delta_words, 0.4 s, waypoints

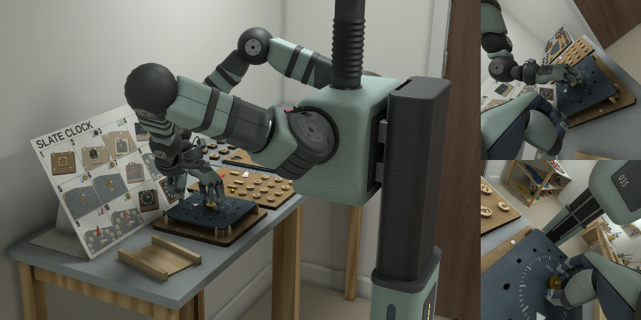R -74 690 1592, 0 100 0, 76 0 -64, 22, tips 14 21 105, 20 55 106, 5 57 106, -9 34 55. L -140 631 1474, -1 100 0, -6 0 -100, 0, tips 18 -37 67, 14 -41 105, 5 -36 62, -8 -34 55. Base. Camera 741, 0 34 94, 100 0 0

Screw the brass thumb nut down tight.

R down 2 away 1 cw 17 close 20t501522493i499490496m499490496r500500497 L away 1 tipaway 0t500500500i500500501m500500500r500500500 B500500500
